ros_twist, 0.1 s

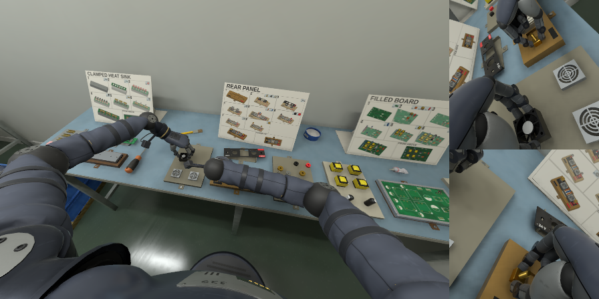R 483 111 833, 0 -1 -100, 100 1 0, 5, tips 16 32 124, 16 60 125, 7 45 63, -10 43 56, -22 42 51. L 534 298 858, 0 0 -100, -15 99 0, 35, tips 15 -20 124, 24 -70 126, 6 -71 125, -10 -41 57, -22 -41 52. Base. Camera 126 15 1427, 64 13 -76, 19 -98 0

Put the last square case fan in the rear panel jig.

right_twist: {linear: {x: 0.000, y: 0.000, z: 0.000}, angular: {x: 0.00, y: 0.00, z: 0.00}}
right_gripper: {position: 0.007}
right_thumb: {thumb_x: -0.006, thumb_y: -0.082, thumb_z: 0.020}
right_index: {index_x: -0.007, index_y: 0.077, index_z: 0.020}
right_middle: {middle_x: 0.000, middle_y: 0.000, middle_z: 0.000}
right_ring: {ring_x: 0.000, ring_y: 0.000, ring_z: 0.000}
right_little: {little_x: 0.000, little_y: 0.000, little_z: 0.000}
left_twist: {linear: {x: 0.000, y: 0.000, z: 0.000}, angular: {x: 0.00, y: 0.00, z: 0.00}}
left_gripper: {position: 0.020}
left_thumb: {thumb_x: 0.000, thumb_y: 0.000, thumb_z: 0.000}
left_index: {index_x: 0.000, index_y: 0.000, index_z: 0.000}
left_middle: {middle_x: 0.000, middle_y: 0.000, middle_z: 0.000}
left_ring: {ring_x: -0.009, ring_y: -0.007, ring_z: -0.007}
left_little: {little_x: 0.000, little_y: 0.000, little_z: 0.000}
cmd_vel: {linear: {x: 0.000, y: 0.000}, angular: {z: 0.00}}
